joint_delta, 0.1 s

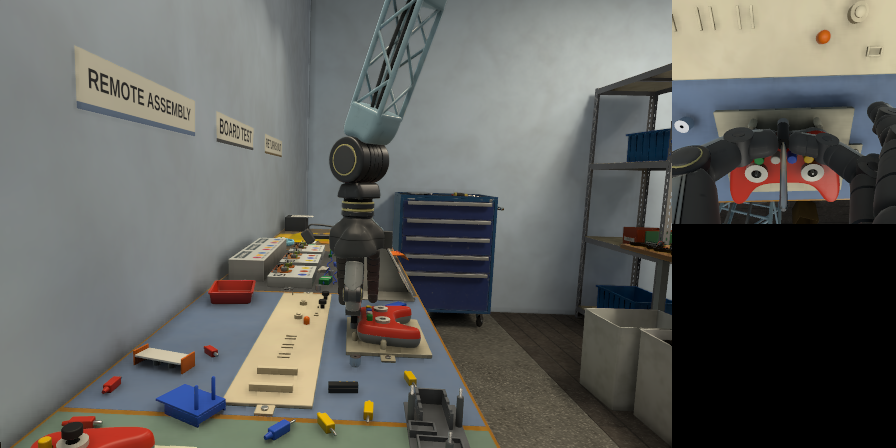R joints 34 51 -10 107 19 23 54, 529 -414 851, 0 0 -100, -37 -93 0, 7, tips 0 -17 157, 30 94 177, 0 14 160, -30 105 172. Torso joints 615. Camera 775 347 1103, -26 -96 -11, -97 26 3

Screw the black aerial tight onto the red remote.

R499498499500500503501501t500499500i500500500m500501500r500496502
